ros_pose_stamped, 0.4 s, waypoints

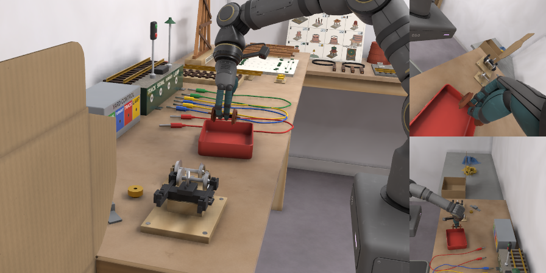R 458 -152 90, 0 -1 -100, 0 100 -1, 3, tips 13 31 104, 17 46 106, 3 47 105. Base. Camera 274 865 404, 21 -92 -34, -97 -23 5
pose: {position: {x: 0.4583, y: -0.1523, z: 0.0898}, orientation: {x: 0.001, y: 1.000, z: -0.007, w: 0.002}}
gripper: {position: 0.0034}
thumb: {thumb_x: 0.0128, thumb_y: 0.0306, thumb_z: 0.1039}
index: {index_x: 0.0169, index_y: 0.0462, index_z: 0.1057}
middle: {middle_x: 0.0030, middle_y: 0.0468, middle_z: 0.1051}
base: {forward: 0.0000, left: 0.0000, turn_left: 0.000}

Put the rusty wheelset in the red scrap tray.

pose: {position: {x: 0.4578, y: -0.1979, z: 0.0726}, orientation: {x: 0.001, y: 1.000, z: -0.001, w: 0.000}}
gripper: {position: 0.0000}
thumb: {thumb_x: 0.0128, thumb_y: 0.0416, thumb_z: 0.0999}
index: {index_x: 0.0166, index_y: 0.0376, index_z: 0.1025}
middle: {middle_x: 0.0033, middle_y: 0.0431, middle_z: 0.1033}
base: {forward: -0.0001, left: 0.0001, turn_left: 0.000}
